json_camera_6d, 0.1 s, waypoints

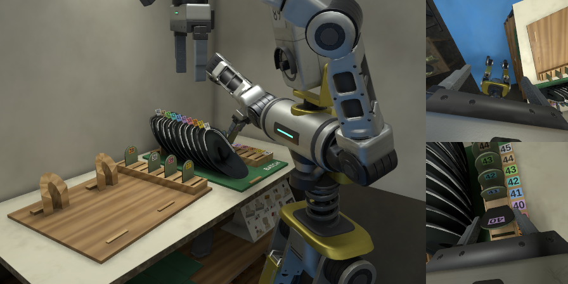R 101 -54 1708, -41 71 58, 63 -24 74, 71. L -45 -140 729, -1 95 32, -36 -30 88, 110. Base. Camera 628, 1 -95 -31
{"right": {"position": [0.101, -0.054, 1.708], "rotation": [-0.662, -0.663, 0.350, 0.630, -0.239, 0.739], "gripper": 0.071}, "left": {"position": [-0.045, -0.140, 0.729], "rotation": [-0.933, 0.105, -0.344, -0.360, -0.297, 0.884], "gripper": 0.110}, "base": [0.000, 0.000, 0.000]}

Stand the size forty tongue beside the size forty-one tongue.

{"right": {"position": [0.101, -0.046, 1.711], "rotation": [-0.662, -0.663, 0.350, 0.631, -0.240, 0.738], "gripper": 0.061}, "left": {"position": [-0.046, -0.140, 0.729], "rotation": [-0.933, 0.105, -0.344, -0.360, -0.297, 0.884], "gripper": 0.110}, "base": [0.000, 0.000, 0.000]}
